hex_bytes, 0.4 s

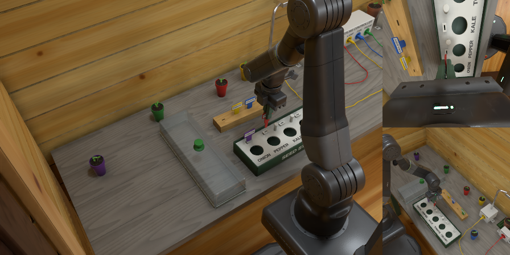R 214 934 921, 0 100 0, 52 0 -85, 2. Base. Camera 1077, -4 73 68, 100 6 0

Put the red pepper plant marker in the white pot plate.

80A80F817800800800FF6800800800
